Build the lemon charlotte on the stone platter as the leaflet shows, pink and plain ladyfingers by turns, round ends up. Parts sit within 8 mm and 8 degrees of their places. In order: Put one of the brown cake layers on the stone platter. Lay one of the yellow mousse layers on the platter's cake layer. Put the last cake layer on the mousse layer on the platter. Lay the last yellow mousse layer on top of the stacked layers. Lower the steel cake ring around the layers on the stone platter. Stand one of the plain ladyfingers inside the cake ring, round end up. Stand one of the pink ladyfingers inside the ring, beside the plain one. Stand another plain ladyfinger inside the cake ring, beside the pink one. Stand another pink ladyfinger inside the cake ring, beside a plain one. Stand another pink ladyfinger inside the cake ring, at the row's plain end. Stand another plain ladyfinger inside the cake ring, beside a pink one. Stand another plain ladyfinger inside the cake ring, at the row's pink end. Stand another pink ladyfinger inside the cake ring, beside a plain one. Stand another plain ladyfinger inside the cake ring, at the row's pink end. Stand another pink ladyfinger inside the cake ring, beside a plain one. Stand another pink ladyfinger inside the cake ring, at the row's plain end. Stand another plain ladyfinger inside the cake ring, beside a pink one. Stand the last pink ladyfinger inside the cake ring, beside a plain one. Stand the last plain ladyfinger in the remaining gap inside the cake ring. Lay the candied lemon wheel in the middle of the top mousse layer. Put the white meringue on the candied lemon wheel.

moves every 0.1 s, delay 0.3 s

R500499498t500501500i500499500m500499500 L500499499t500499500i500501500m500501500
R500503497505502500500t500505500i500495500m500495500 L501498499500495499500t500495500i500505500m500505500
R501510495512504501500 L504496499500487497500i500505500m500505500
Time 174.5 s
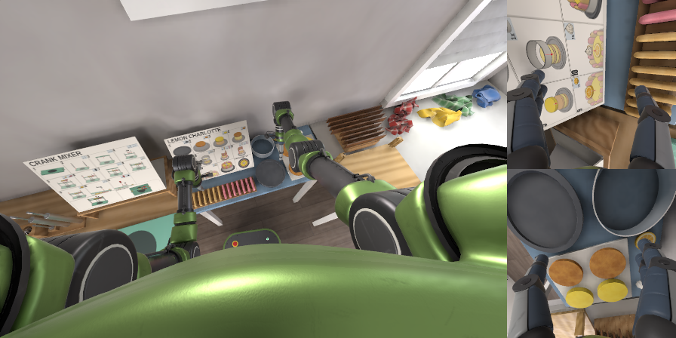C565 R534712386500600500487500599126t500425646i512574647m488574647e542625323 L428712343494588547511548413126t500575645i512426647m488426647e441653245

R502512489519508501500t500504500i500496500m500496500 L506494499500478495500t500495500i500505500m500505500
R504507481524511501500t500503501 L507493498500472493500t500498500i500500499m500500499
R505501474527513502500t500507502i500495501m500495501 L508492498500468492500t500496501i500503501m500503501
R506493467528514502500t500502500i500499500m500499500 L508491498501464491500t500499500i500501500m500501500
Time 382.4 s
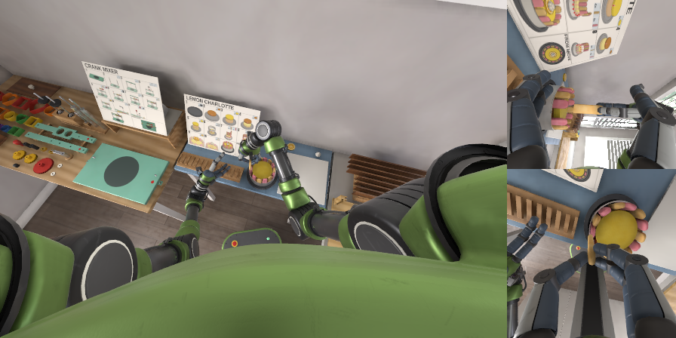C565 R495684348500600500598500520006t500488644i512511646m488511646e544651274 L462694354567499575499400499116t500567646i512434647m488435647e439652251

hold
hold
R500500499
hold
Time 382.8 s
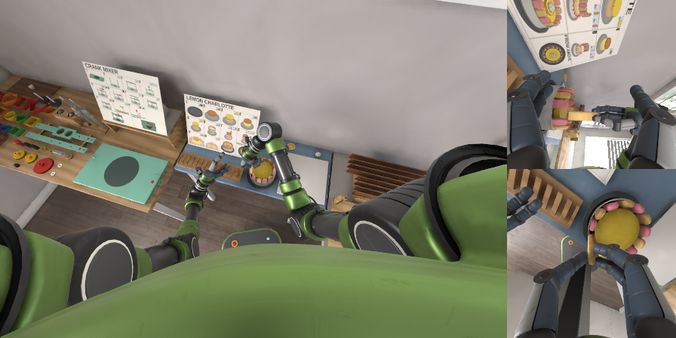C565 R497686345499600499593501537006t500488644i512511646m488511646e544651274 L462693355567499575499400499116t500567646i512434647m488435647e439652252

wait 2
R500501499501499499500
R499504499501497498500
R498510499501496497500
R498515499501495496500
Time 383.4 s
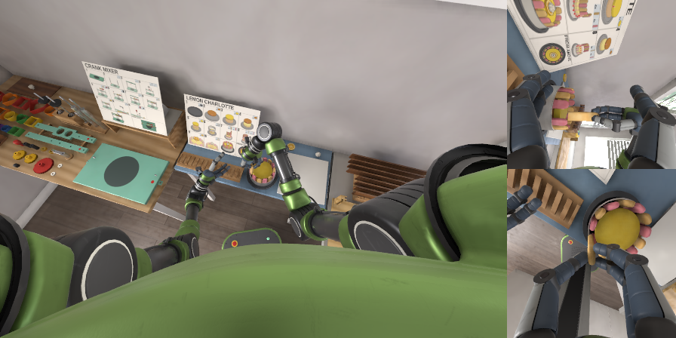C565 R497687345499600499593501537006t500488644i512511646m488511646e544651274 L462694355567499575499400500116t500567646i512434647m488435647e439652252

R499520499
R501523500
R502525500
R502526499
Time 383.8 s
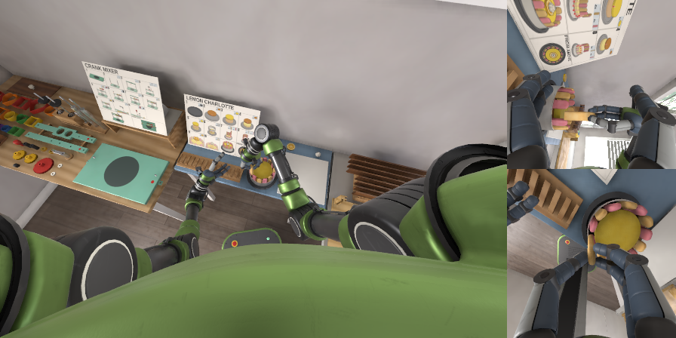C565 R496690345502600500591498541006t500488644i512511646m488511646e544651274 L462694355566499575499400500116t500567646i512434647m488435647e439652251

R501528499
R500529499
R500528499
R500525499
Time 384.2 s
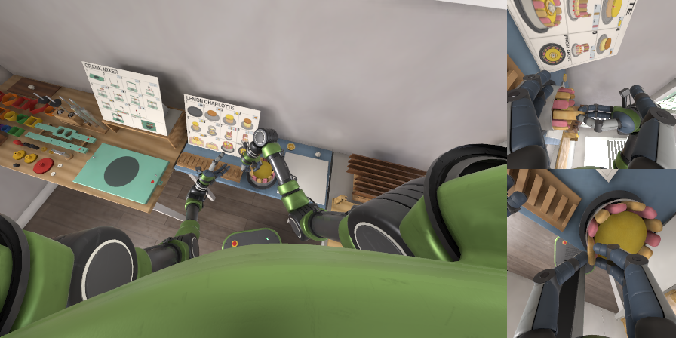C565 R496697345503600500591497542006t500488644i512511646m488511646e544651274 L462694355567499575500400500116t500567646i512434647m488435647e439652251

R500518499
R500511499
hold
hold
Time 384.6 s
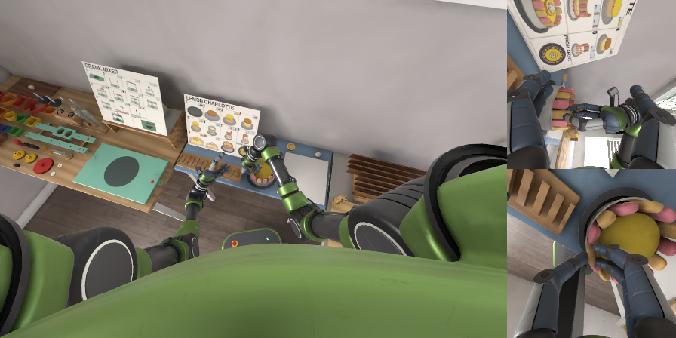C565 R496705345504600500591497542006t500488644i512511646m488511646e544651273 L462694355566499575500400500116t500567646i512434647m488435647e439652251

Rt500510496i500490496m500490496
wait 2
Rt500505498i500495498m500495498
R500499499t500501500i500499500m500500501
Rt500499500i500502500m500502500
